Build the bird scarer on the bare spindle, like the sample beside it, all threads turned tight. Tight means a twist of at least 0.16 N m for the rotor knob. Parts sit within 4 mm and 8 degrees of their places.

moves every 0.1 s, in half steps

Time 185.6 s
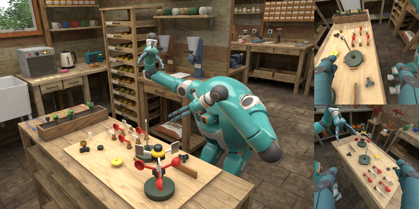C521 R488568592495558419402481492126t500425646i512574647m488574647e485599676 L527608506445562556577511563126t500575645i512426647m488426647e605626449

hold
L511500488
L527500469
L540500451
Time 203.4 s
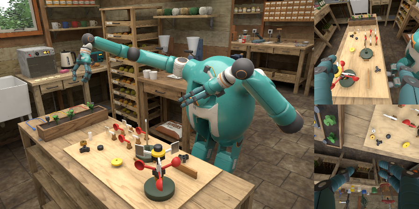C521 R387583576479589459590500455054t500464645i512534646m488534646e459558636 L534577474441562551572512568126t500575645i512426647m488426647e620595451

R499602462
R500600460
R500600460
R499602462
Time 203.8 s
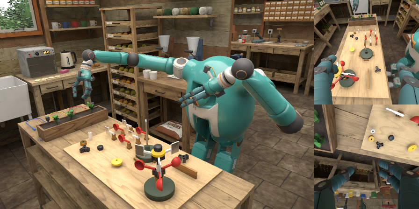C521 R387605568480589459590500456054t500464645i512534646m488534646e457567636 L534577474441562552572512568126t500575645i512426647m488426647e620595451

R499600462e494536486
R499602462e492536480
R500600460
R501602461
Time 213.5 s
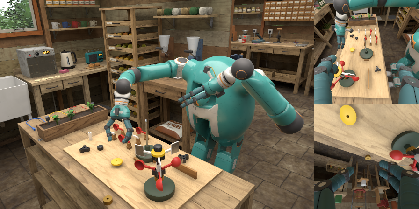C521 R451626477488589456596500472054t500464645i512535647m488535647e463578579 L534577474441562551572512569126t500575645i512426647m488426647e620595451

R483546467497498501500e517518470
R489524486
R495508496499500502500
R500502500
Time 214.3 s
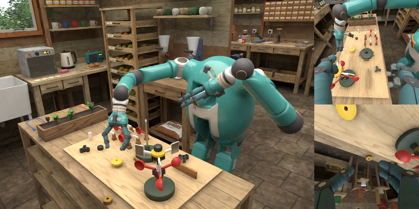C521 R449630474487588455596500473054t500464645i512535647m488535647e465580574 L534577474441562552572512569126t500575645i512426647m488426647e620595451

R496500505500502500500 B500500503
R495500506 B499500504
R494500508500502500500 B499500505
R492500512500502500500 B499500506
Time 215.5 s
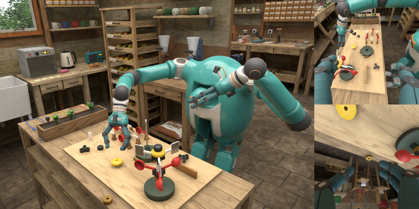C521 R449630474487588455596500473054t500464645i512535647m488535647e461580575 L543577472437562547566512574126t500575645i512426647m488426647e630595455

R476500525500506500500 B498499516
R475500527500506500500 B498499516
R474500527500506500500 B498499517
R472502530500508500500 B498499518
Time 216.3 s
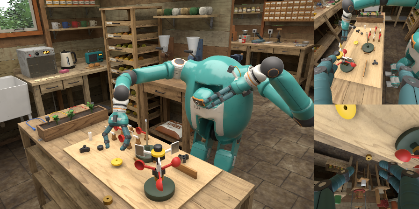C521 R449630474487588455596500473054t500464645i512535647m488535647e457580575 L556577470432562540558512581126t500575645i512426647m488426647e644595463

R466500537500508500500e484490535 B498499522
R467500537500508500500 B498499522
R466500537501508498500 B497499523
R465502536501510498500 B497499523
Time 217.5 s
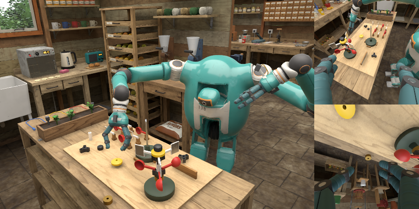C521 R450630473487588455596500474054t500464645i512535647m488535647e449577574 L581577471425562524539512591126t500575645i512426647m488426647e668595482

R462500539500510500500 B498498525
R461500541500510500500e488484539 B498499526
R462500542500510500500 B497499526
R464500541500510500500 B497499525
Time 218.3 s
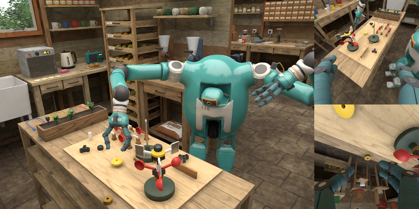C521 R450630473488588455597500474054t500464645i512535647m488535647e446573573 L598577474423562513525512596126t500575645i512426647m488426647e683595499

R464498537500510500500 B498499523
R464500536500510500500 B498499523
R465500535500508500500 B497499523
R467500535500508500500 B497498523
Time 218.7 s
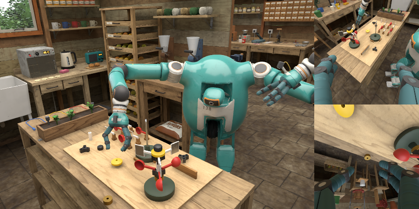C521 R450630473488588455597500474054t500464645i512535647m488535647e445570572 L605577476422562507518512598126t500575645i512426647m488426647e688595507

R469500535500508500500 B498498522
R468502535500508500500 B498499521
R469502531500508500500 B498500520
R470500530500508500500 B498499519
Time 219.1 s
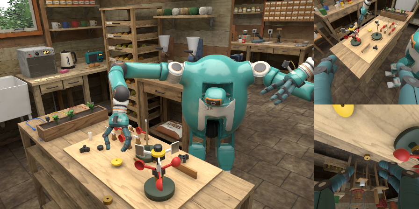C521 R450630472488588455597500474054t500464645i512535647m488535647e444567571 L612577479422562502512512599126t500575645i512426647m488426647e693595515

R472498531500508500500 B498499519
R471500528500508500500 B498499518
R473502527500506500500 B498499517
R476500525500506500500 B498499516
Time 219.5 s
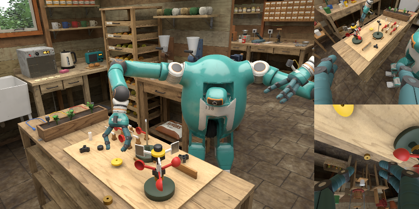C521 R450630472488588454597500475054t500464645i512535647m488535647e444564571 L617577482422562498507512599126t500575645i512426647m488426647e697595522

R477500524500506500500 B498499516
R477500524500506500500 B498500515
R480500520502506499500 B499500513
R482500519 B499499512
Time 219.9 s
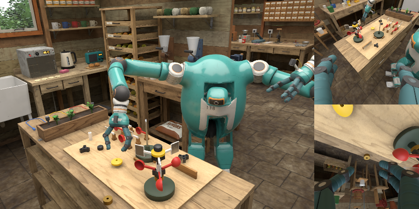C521 R451630472488588455597500474054t500464645i512535647m488535647e445562570 L622577484422562495503512599126t500575645i512426647m488426647e699595528

R483500517500504500500 B499499512
R482502517500504500500 B499500511
R486500515500504500500 B499500509
R489498512 B499500508
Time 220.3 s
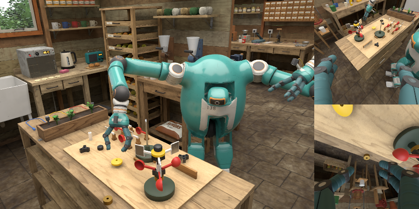C521 R451630472488588455597500474054t500464645i512535647m488535647e445559569 L625577486422562492500512599126t500575645i512426647m488426647e701595532

R491500511500502500500 B499499507
R490502509500502500500 B499499506
R490500507500502500500 B499500505
R493500506500502500500 B500500504
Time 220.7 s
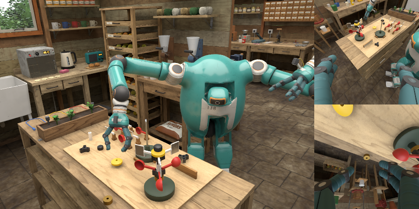C521 R450630472488588455597500475054t500464645i512535647m488535647e445558569 L626577487422562491498512599126t500575645i512426647m488426647e702595534

hold
R498500501 B500500501
hold
hold
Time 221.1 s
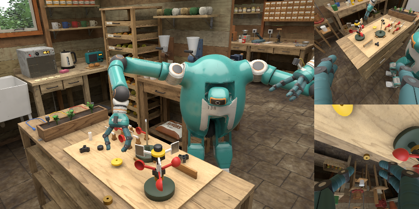C521 R450630472488588455597500475054t500464645i512535647m488535647e445558569 L627577487422562491497512599126t500575645i512426647m488426647e702595535

hold
hold
R495514483
R491528463500502500500
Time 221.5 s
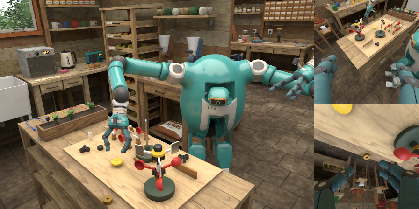C521 R450632469488588455597500475054t500464645i512535647m488535647e445559568 L627577487422562491497512599126t500575645i512426647m488426647e702595535

R487546439502504499500
R483556422502504499500
R481564414502504499500
R479568412500506500500
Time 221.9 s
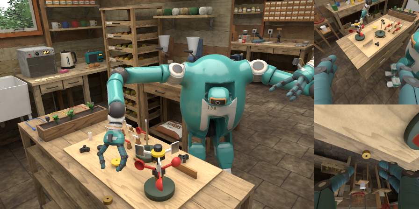C521 R446644453488589457596499472054t500464645i512535647m488535647e447572553 L627577487422562491497512599126t500575645i512426647m488426647e702595535

R481572420501506502500
R484574432501504502500
R490566457
R495550483
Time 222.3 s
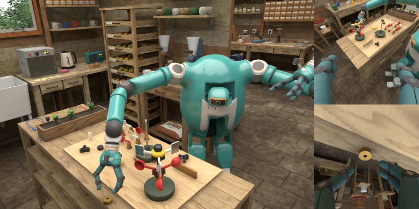C521 R443659441487590457595500470054t500464645i512535647m488535647e455586538 L627577487422562491497511599126t500575645i512426647m488426647e702595535

R495526497
R498510501
hold
hold
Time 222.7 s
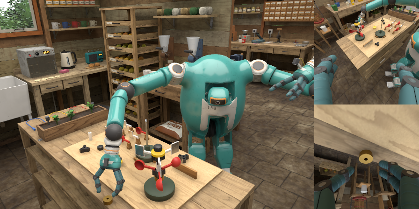C521 R443661441486589457595500470054t500464645i512535647m488535647e456588537 L627577487422562491497512599126t500575645i512426647m488426647e702595535

R500516500
R500532500500502500500
R500542500
R498536501
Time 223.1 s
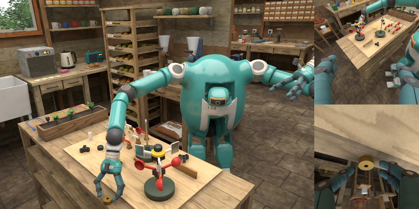C521 R443667441486589457595500469054t500464645i512535647m488535647e457591536 L627577487422562491497511599126t500575645i512426647m488426647e702595535

R500522500
R500506500
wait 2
Rt500508500i500492500m500491500
Rt500512500i500488500m500488500
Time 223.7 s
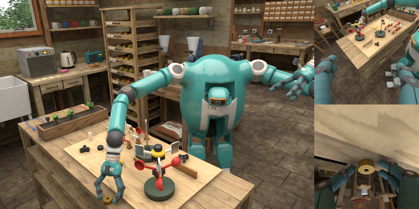C521 R443669441486589457595500469053t500465645i512535647m488534647e458593536 L627577487422562491497512599126t500575645i512426647m488426647e702595535

Rt500512500i500488500m500488500
Rt500512500i500488500m500487500
Rt500501500i500499500m500499500
Rt500505498i500497499m500496498
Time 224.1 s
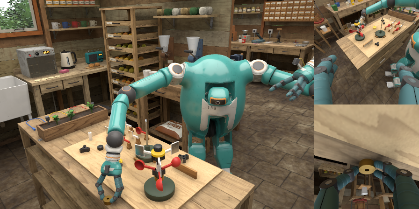C521 R443669441486589457595500469032t500475646i512524647m488524647e458593536 L627577487422562491497512599126t500575645i512426647m488426647e702595535

Rt500512495i500493497m500492496
hold
Rt500514496i500490497m500489497
Rt500513496
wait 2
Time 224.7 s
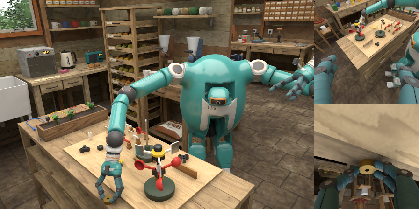C521 R443669441486589457595500469029t500477645i512523646m488523646e458593536 L627577487422562491498512599126t500575645i512426647m488426647e702595535

R499482498e496482501
R500462500
R503436510i500488497m500493498
R507422525
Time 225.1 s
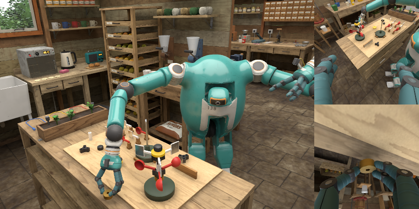C521 R443660442486589457595500469027t500478645i512524646m488520646e456588538 L627577487422562491498512599126t500575645i512426647m488426647e702595535

R512420549t500514495i500486496m500492498
R516432568t500516494i500485495m500491497
R517436578t500518494i500483495m500489497
R519436580499498498500
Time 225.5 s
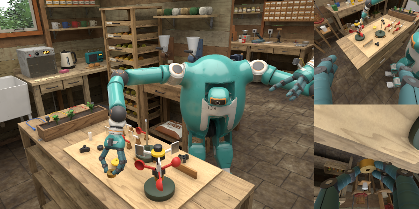C521 R447645457485589457595500469026t500479645i512524647m488520646e448574551 L627577487422562491498512599126t500575645i512426647m488426647e702595535

R519438580m500488496
R517436578i500482494
R516438577502500499500
R517442572
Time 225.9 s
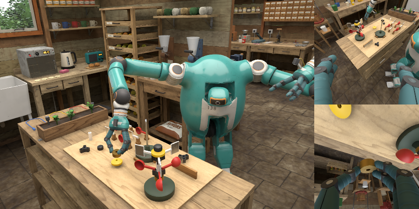C521 R450632473486589457595500469026t500479645i512524647m488520646e445560567 L627577487422562491498512599126t500575645i512426647m488426647e702595535

R514454556
R509470537
R503486518
hold
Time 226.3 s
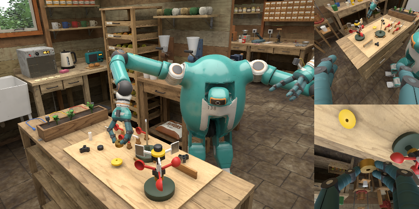C521 R452626480486589457595500469026t500479645i512524647m488520646e446552575 L627577487422562491498511599126t500575645i512426647m488426647e702595535

hold
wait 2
R502498499
R503498497500498500500 B500500498
R505500494 B500500497
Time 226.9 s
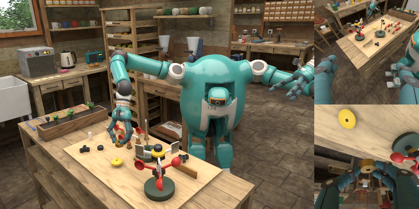C521 R452626480486589457595500469026t500479645i512524647m488520646e446553575 L627577487422562491498512599126t500575645i512426647m488426647e702595535

R506500492500498500500 B501500496
R508498491500498500500 B501500495
R511498488500498500500 B501501493
R513500488500496500500 B500501492
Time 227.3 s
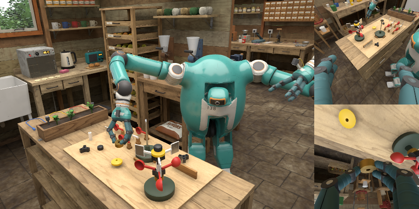C521 R452626480486589457595500469026t500479645i512524647m488520646e446554575 L625577486422562492499512599126t500575645i512426647m488426647e701595532

R514498485 B501500491
R516498484500496500500 B501500490
R515500482500494500500 B501501489
R516500480500494500500 B501501488
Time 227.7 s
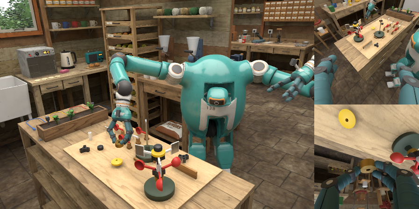C521 R452626480486589457595500470026t500479645i512524647m488520646e445556576 L622577484422562494502511599126t500575645i512426647m488426647e700595529

R523498480500496500500 B501501487
R524498477500496500500 B502500486
R523500475500494500500 B502500485
R524500472498492501500 B502501484
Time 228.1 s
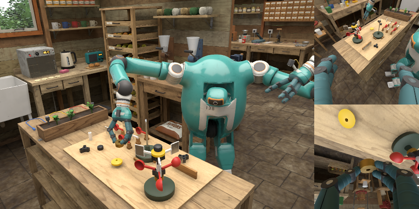C521 R452626480486589457595500470026t500479645i512524647m488520646e444560576 L618577482422562498506512599126t500575645i512426647m488426647e697595523

R526500473500492500500 B501501483
R528498474500492500500 B501501483
R529498471500492500500 B502501482
R530500469500492500500t500516494i500481493e504512468 B502501480
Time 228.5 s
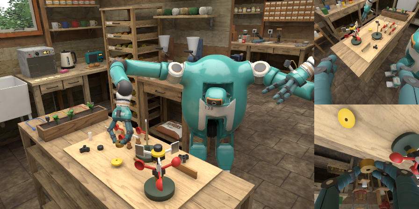C521 R453626480487589457596500470026t500479645i512524647m488520646e444564576 L613577480422562502511512599126t500575645i512426647m488426647e694595517

R531500466500492500500 B502501479
R531498468500492500500 B502501479
R533500468500492500500 B503501479
R536498464497492499500 B503501478
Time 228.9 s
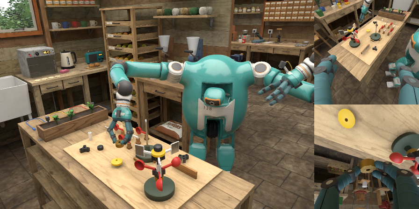C521 R453626479486589457595500470026t500479645i512524646m488520646e444567576 L606577477422562507518512598126t500575645i512426647m488426647e689595509

R535500463500490500500 B502501477
R536500462500490500500 B502501477
R536498463500490500500 B502501477
R539498463500490500500 B503502476
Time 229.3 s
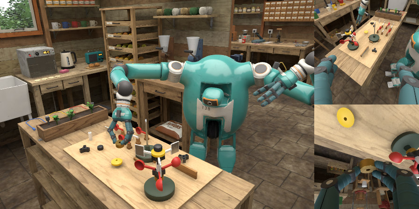C521 R453626479487589457596500470026t500479645i512524646m488520646e445571577 L598577475423562512524512596126t500575645i512426647m488426647e684595501

R538498460500490500500 B503502475
R541498460498490501500 B503501475
R539500462500490500500 B502501475
R537500462499490498500 B502501475
